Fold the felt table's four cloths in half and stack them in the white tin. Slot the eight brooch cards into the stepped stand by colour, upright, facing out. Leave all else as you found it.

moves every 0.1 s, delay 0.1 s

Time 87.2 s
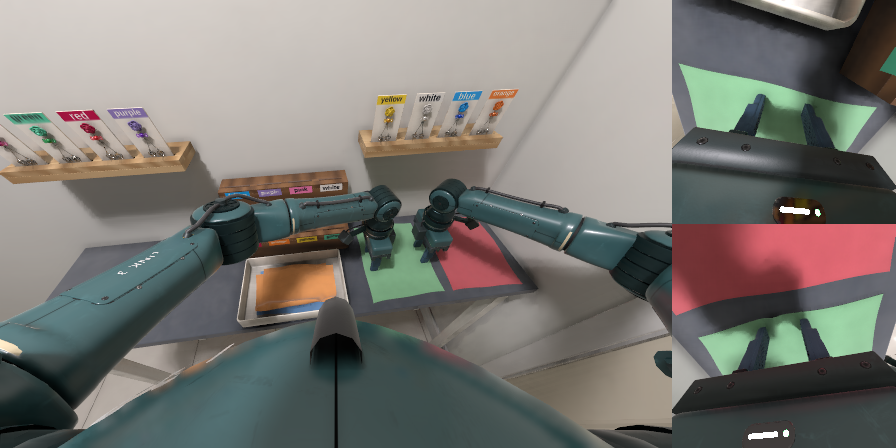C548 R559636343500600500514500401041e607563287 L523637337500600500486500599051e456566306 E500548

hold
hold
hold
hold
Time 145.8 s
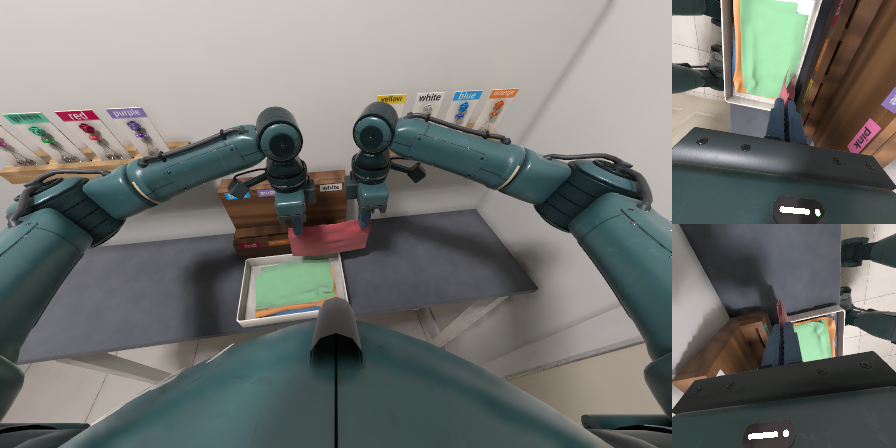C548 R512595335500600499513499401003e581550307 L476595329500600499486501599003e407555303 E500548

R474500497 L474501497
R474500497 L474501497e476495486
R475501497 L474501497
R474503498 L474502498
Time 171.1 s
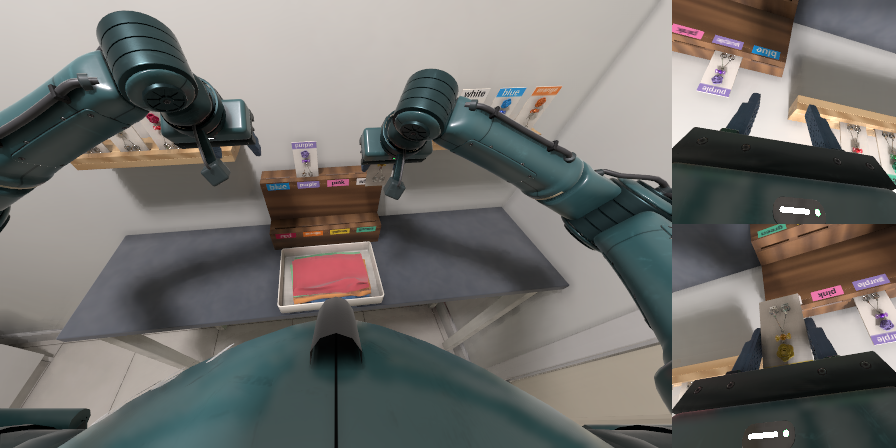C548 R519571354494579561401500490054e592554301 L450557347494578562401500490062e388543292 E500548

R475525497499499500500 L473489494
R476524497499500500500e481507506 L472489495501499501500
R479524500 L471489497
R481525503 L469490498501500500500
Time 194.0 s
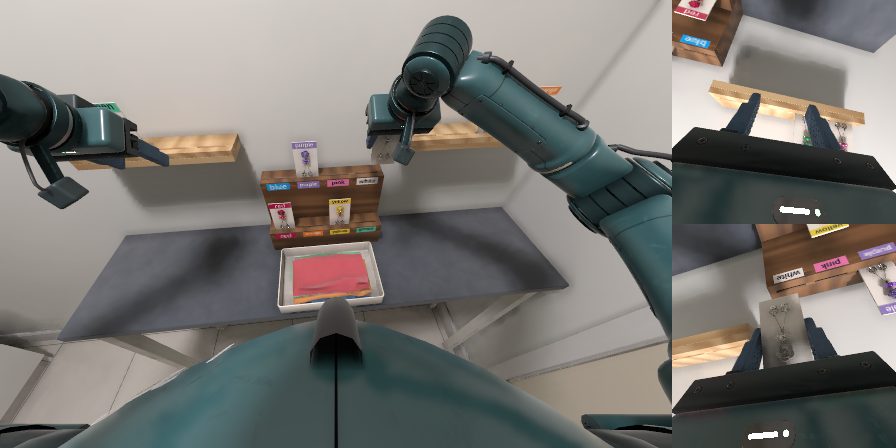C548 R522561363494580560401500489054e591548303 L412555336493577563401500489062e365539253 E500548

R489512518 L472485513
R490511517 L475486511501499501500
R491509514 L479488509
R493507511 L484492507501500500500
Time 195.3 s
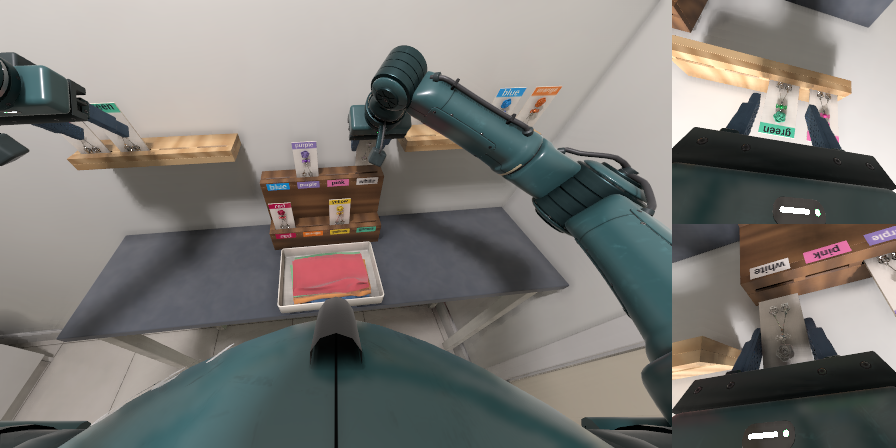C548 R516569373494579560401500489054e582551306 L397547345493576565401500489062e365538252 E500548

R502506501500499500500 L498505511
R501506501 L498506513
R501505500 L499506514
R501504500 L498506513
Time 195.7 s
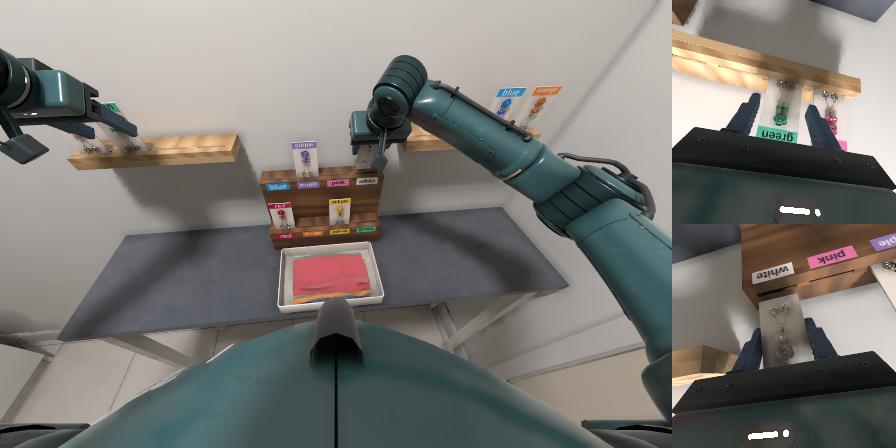C548 R517572373493579560401500488054e583552306 L396549350493576565401500489062e366540254 E500548

R500504500 L499505512
R500503500 L499505510
R500502500 L499504508
R500502500 L499502506
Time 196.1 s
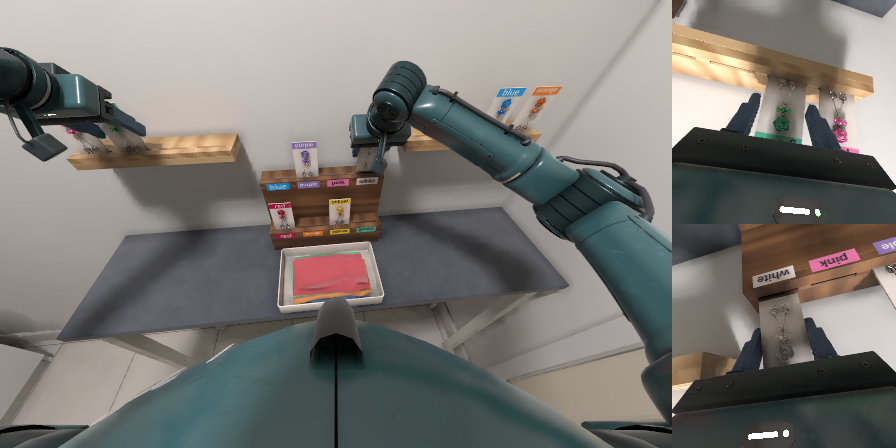C548 R517573373493579560401500488054e583553305 L395552355493576565401500489062e367541258 E500548

hold
hold
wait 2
R500501500
R500503500
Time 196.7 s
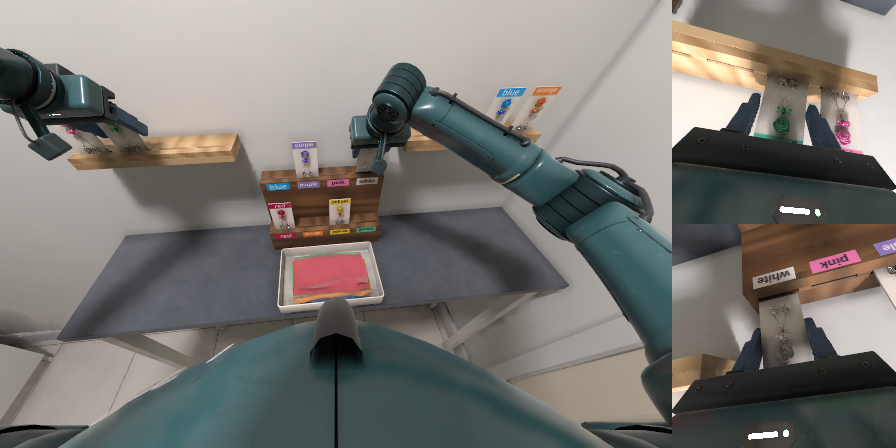C548 R517574373493579560401500488054e583553305 L395552356493575565401500489062e367541259 E500548

R500504500
R500505500
R500505500
R500504500e502499500
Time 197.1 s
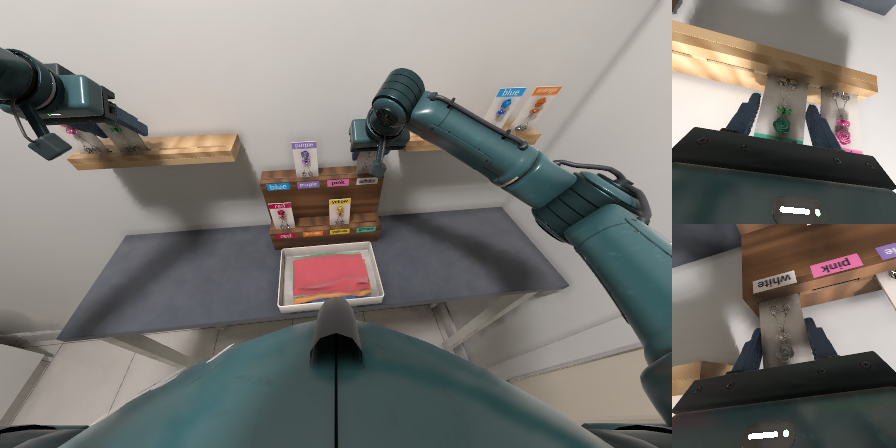C548 R517576373493580560401500488054e584554305 L395552356493575565401500489062e367541259 E500548

R500503500 Le499497499
R500503500
R499505500
R500504500
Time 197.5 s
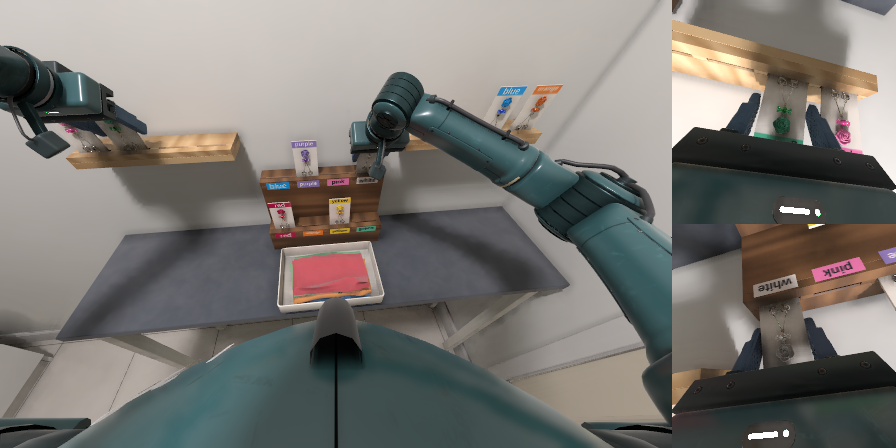C548 R517577373493579560401500488054e584554305 L395551356493575565401500489062e367540259 E500548

R500502500
R500500500
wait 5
R500500500500500500508
hold
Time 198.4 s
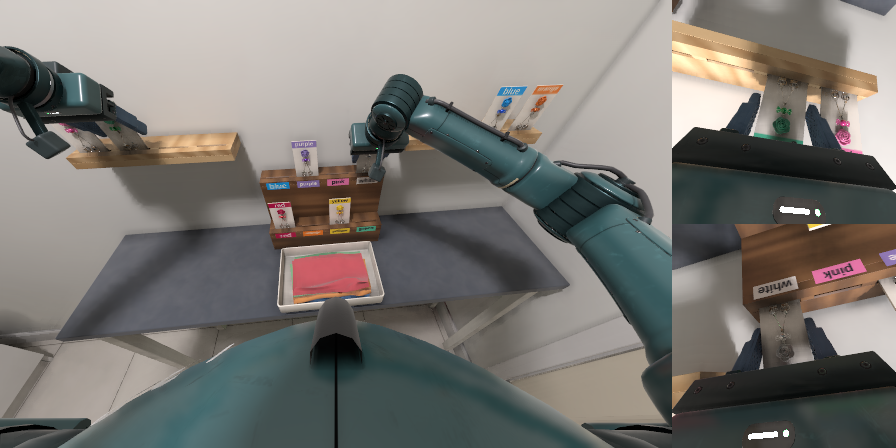C548 R517577373493579560401500488054e584554305 L395551356493575565401500489062e367540259 E500548

hold
hold
hold
hold
L500500500500500500497
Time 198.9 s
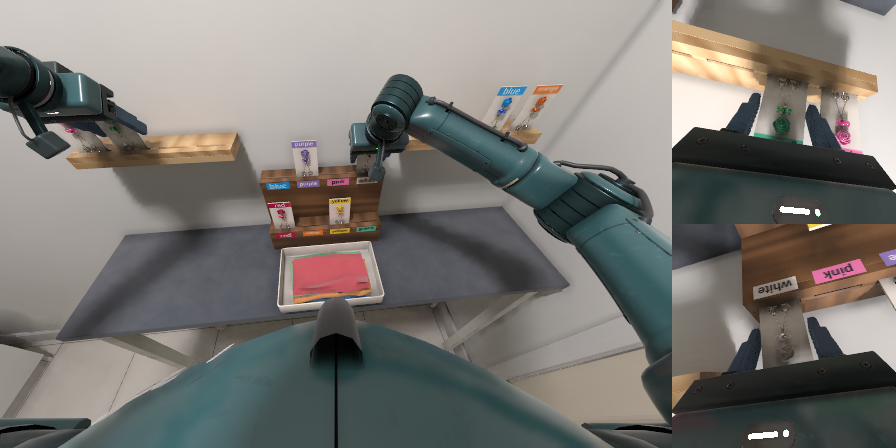C548 R517577373493579560401500488062e584554305 L395551356493575565401500489062e367540259 E500548

hold
L500500500500500500497
hold
L500500500500500500497
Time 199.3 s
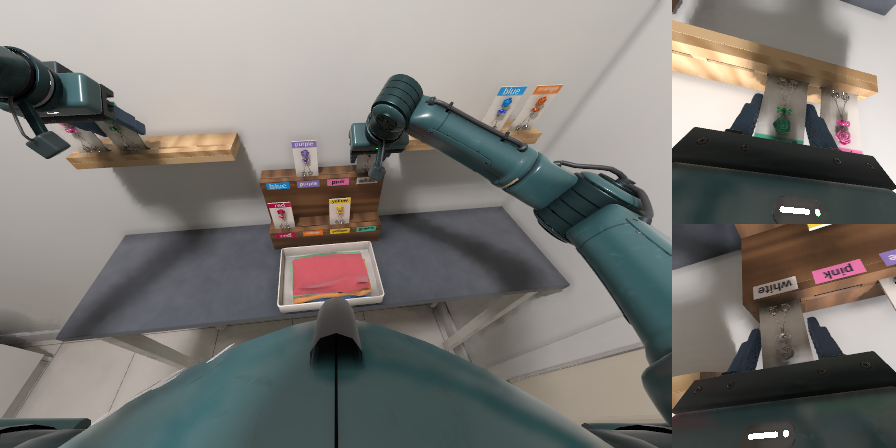C548 R517577373493579560401500488062e584554305 L395551356493575565401500489057e367540259 E500548

hold
L500500500500500500497
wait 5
L500499500
L500497500
L500494500
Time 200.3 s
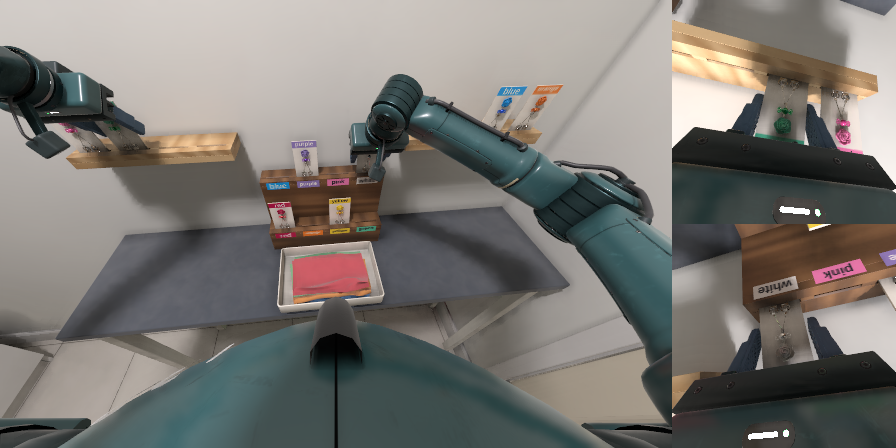C548 R517577373493579560401500488062e584554305 L395551356493576565401500489054e367540259 E500548

L500494499
L500494499
L500494500
L500494500
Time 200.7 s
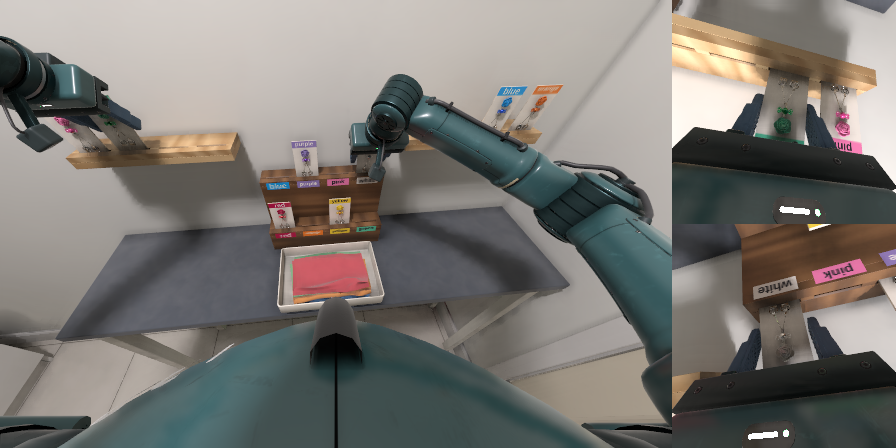C548 R517577373493579560401500488062e584554305 L395549355493575565401500489054e367540260 E500548

L500494500
L501494499
L501495499
L500497500
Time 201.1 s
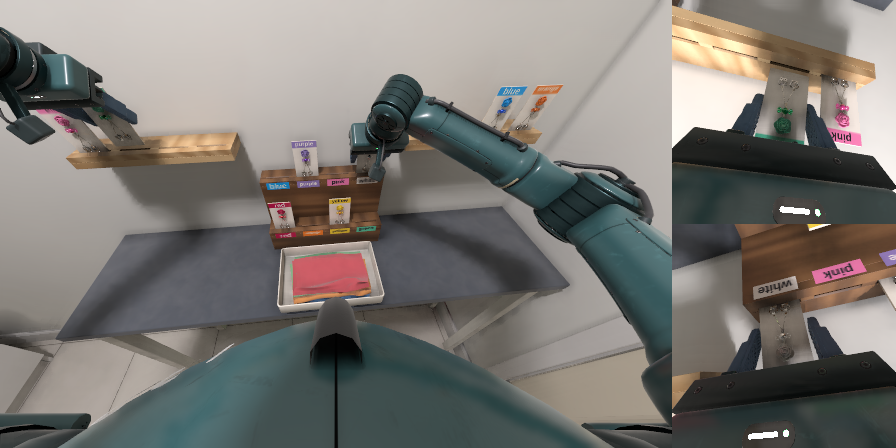C548 R517577373493579560401500488062e584554305 L395546355493575565401500489054e368539261 E500548

hold
hold
R500499497 L501499495
R501497493 L501499488
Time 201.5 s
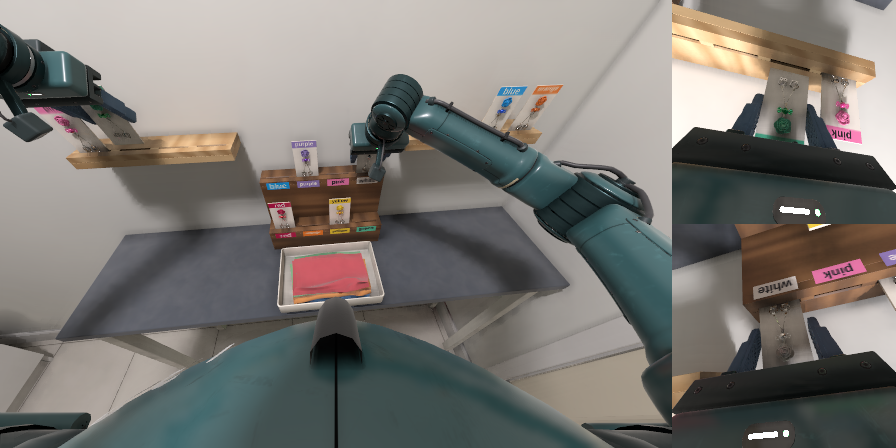C548 R517577373493579560401500488062e584554305 L395545355493575565401500489054e368539261 E500548

R502494488 L502498481499500500500
R501493485 L504497476
R502492482 L511499476499500500500
R503490479 L519503479498500500500
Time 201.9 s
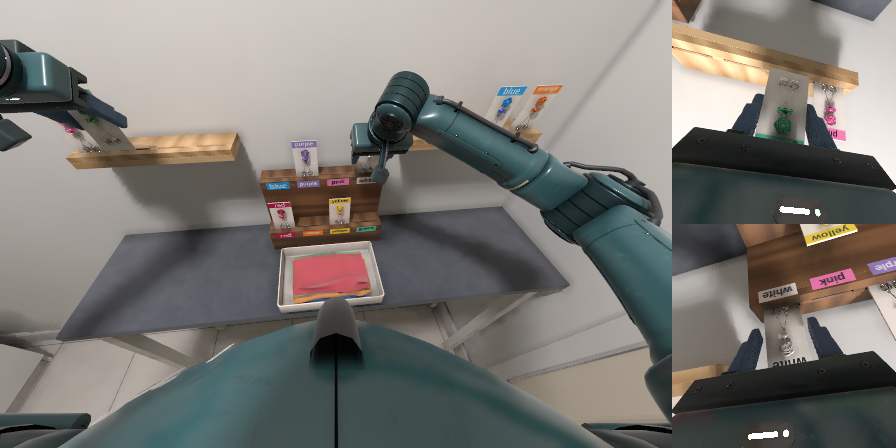C548 R517574367493579560401500488062e586554304 L397544346493576565401500489054e366538256 E500548

R505490479 L527506489
R508490482 L532509499
R513490488500500500500 L534511503
R518489493 L534511503
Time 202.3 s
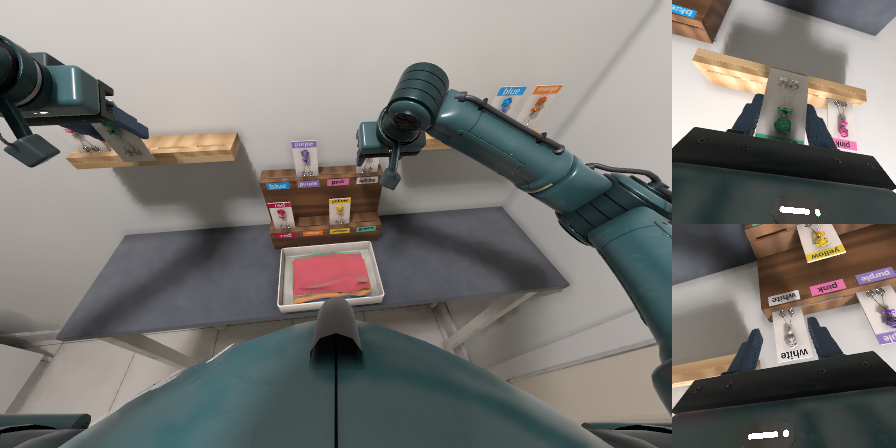C548 R520570359493579561401500488062e590553302 L409547343493577564401500489054e367539258 E500548

R522490497 L534510503
R522491499501500500500 L533510504499500499500e512501526
R522492500 L533511503
R523491500 L534510503
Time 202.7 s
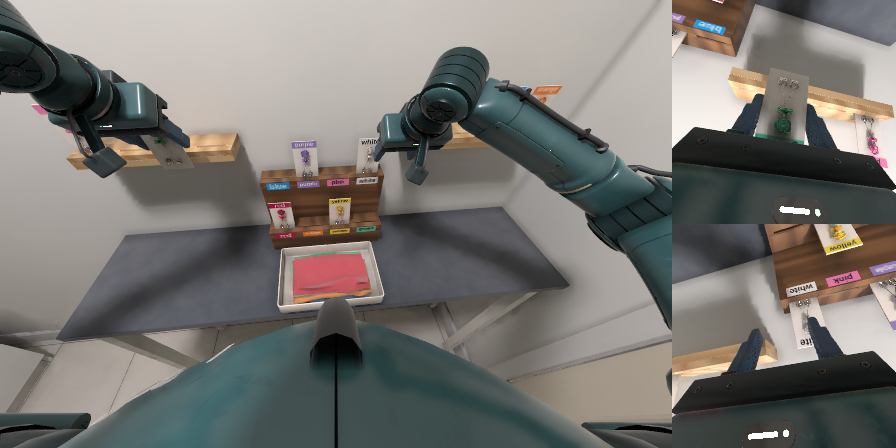C548 R530566358493579561401500488062e597552298 L424552344493578563401500489054e371541269 E500548

R523491500 L534510503
R522491500 L534510503
R522491500501500500500 L534511503499500500500
R522490500 L534511503
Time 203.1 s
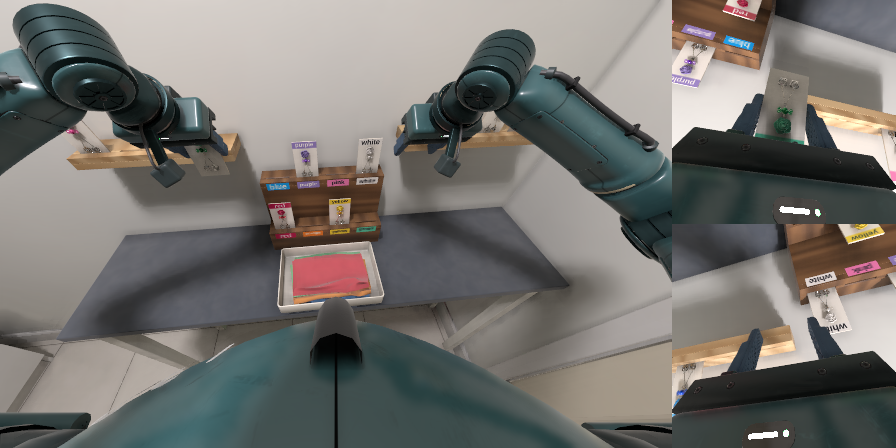C548 R539562358493578562401500488062e604550294 L439557345493578563401500489054e379543281 E500548

R522491500 L534510504
R522491500 L533510503
R523491500501501500500e514493487 L533510503e525501522
R523491500 L534511503e524501520
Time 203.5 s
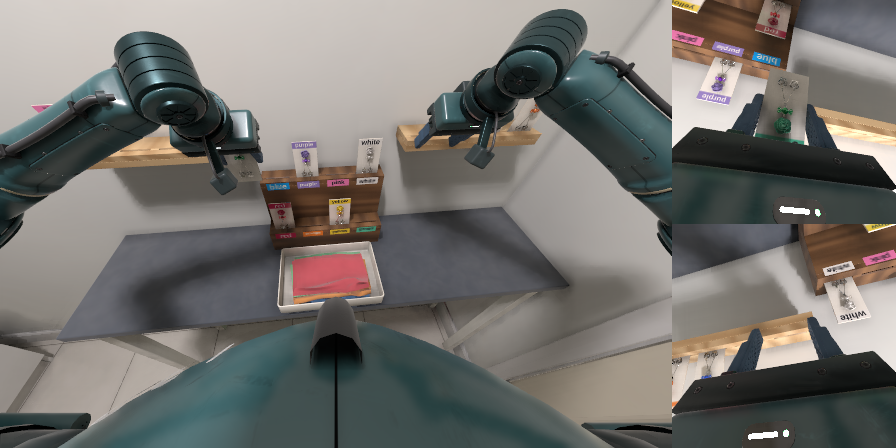C548 R549558358493578562401500488062e610549288 L454562347493578562401500489054e389545293 E500548

R522491500 L534510503499501499500
R522491500 L533510503
R522491500 L533511503
R522491501501500500500 L534511503
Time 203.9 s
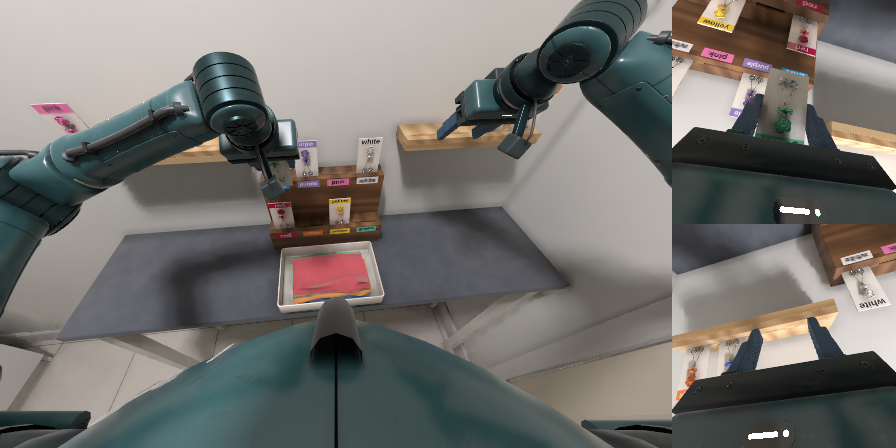C548 R559553358493578563401500489062e616546283 L469566348494579561401500489054e401546301 E500548

R523491502 L534510503
R523493503 L534510503500500500500
R523494505 L534510503499500500500
R523494506501500500500 L534510503e529501509
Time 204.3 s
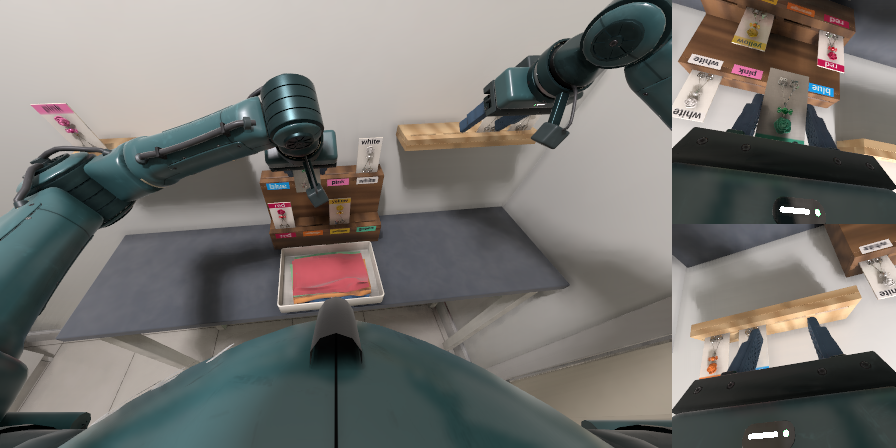C548 R569550359493577563401500489062e619545278 L484571350493579561401500489054e415548307 E500548

R522495506 L533510503e530498508
R522495506501501500500 L533510503
R521494506 L534510503
R517495505501500500500 L534510503
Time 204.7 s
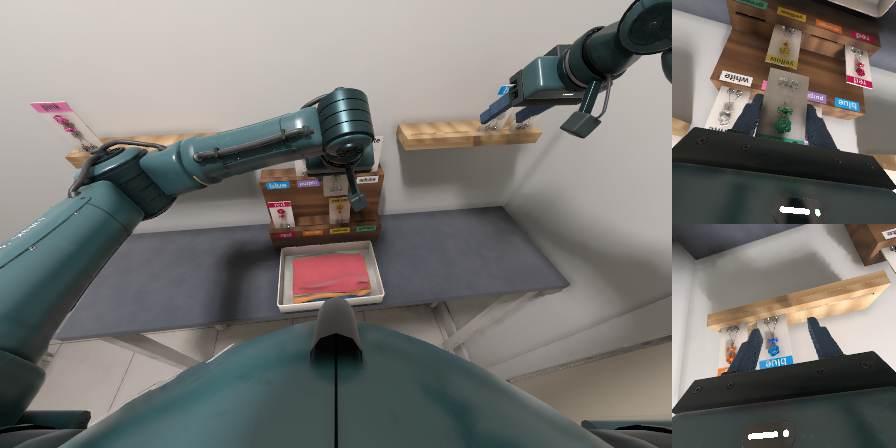C548 R579547362493576564401500490062e622544274 L499575351493579561401500489054e428548311 E500548

R513497503 L534511503499500499500
R509498502 L533511503
R504499501 L529515505
L522521508500501500500
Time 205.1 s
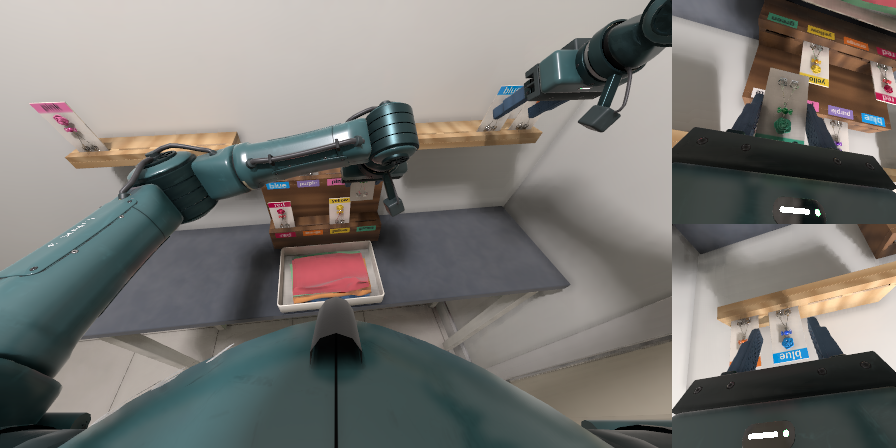C548 R584546363493576565401500489062e623543273 L514580352493580560401500489054e443550312 E500548

R500500500 L512527511
L503530513e503509498
L500529512
L499525510
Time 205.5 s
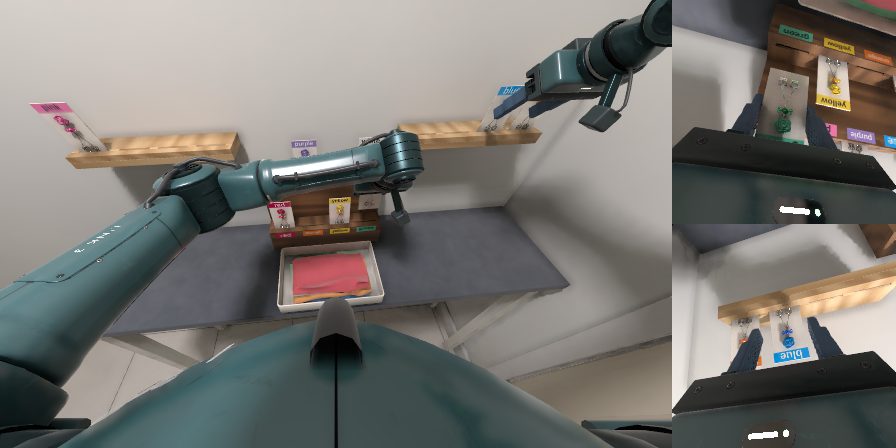C548 R585546363493576565401500489062e623543273 L518592357493580560401500489054e449554310 E500548

L500519507
L500513505
L500506503
hold
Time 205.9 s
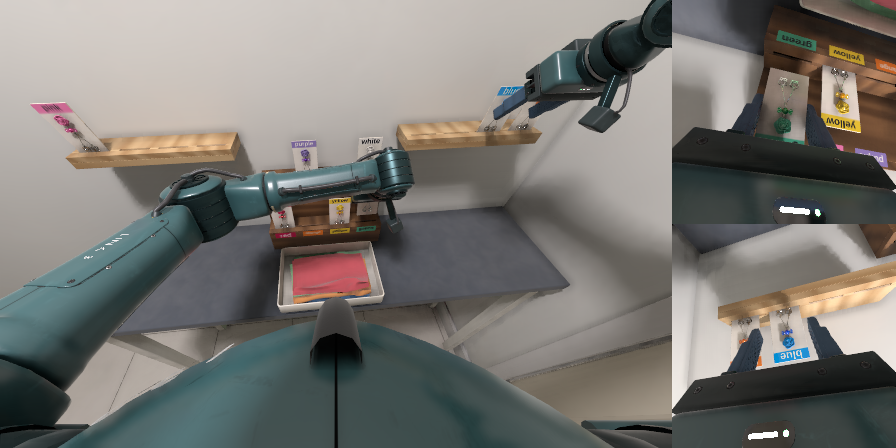C548 R585546363493576565401500489062e623543273 L518600360494580560401500489054e449558309 E500548

hold
R500501502 L500501500
R499502505 L499503500
R499503508 L499505499
R499504510 L499506499
